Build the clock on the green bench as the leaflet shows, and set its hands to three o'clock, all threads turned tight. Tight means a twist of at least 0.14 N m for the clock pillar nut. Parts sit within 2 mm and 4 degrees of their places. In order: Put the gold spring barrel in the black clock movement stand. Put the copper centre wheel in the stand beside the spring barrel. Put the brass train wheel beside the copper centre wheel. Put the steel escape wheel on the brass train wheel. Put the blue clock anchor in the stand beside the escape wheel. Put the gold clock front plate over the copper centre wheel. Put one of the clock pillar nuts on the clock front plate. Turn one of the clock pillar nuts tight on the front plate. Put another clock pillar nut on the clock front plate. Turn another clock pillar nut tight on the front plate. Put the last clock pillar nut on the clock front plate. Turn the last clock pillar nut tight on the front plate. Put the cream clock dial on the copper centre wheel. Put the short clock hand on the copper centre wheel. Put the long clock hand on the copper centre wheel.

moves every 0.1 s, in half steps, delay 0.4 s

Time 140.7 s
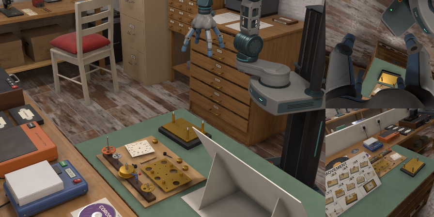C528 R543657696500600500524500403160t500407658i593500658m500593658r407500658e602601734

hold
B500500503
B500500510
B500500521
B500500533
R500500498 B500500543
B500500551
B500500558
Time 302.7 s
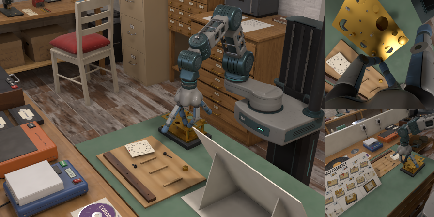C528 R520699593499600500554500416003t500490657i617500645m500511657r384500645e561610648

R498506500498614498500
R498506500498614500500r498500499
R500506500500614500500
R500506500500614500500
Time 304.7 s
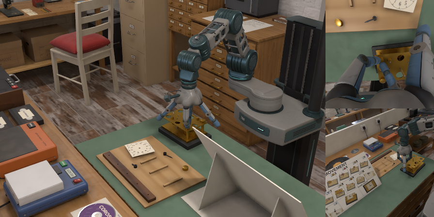C528 R520699593500600499529500596003t500490657i617500645m500511657r384500645e562613648

R500498502502494500500t500502499i502500498m500498499r497500498
R500496502502456500500t500499500i505500495m500501500r495500495
R500496502500416500500t500497500m500503500r495500495
R500498500500394500500t500497500i505500495r495500495
R498500498500388500500i504500496r496500497
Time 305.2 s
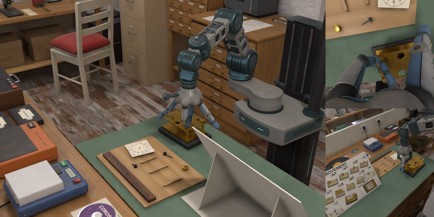C528 R520699593500600499534501594003t500490657i617500645m500511657r384500645e562613648

R500500498500388500500e500502500
R500500500500388500500
R502500502500390500500
R498500500500390500500
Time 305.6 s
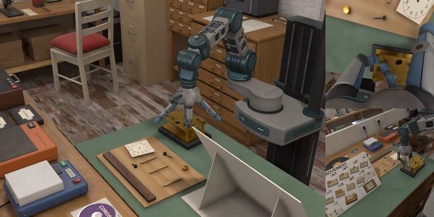C528 R520699593500600500484500599007t500487658i621500640m500513657r378500640e562612648

R500502500502388500500
R500500500500388502500e502500500
R500500500500390500500
R500500500500390500500
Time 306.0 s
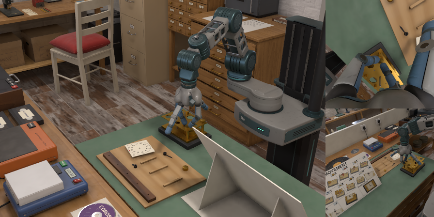C528 R520699593500600499418501557009t500486658i624500638m500514657r376500638e562612648

R500500498502390500500
R500500500502388502500
R500498500500388500500e500500500
R500500500500390500500
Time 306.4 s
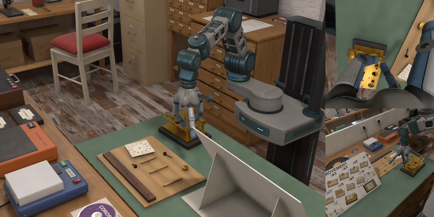C528 R520699593500600500402500479009t500486658i624500638m500514657r376500638e561611648

R500500500500390500500
R500500500502390502500
R500500500502390502500e504502498
R500500500500390500500
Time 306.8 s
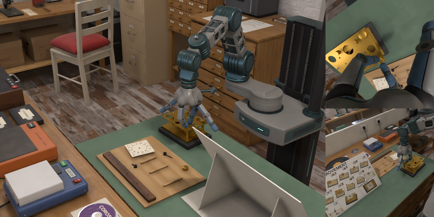C528 R520699593500600500448500415009t500486658i624500638m500514657r376500638e561611648

R502500500500388500500
R500502500500388500500
R500500500500390500500
R500498500500390502500
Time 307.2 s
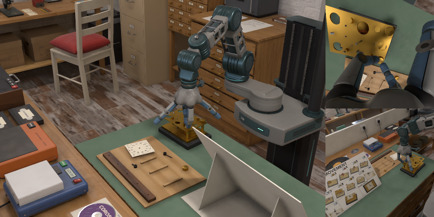C528 R520699593500600500525500403009t500486658i624500638m500514657r376500638e561610648

R500500500500390502500e502502500
R500500500502388500500
R500500500502388500500
R500500500500396500500
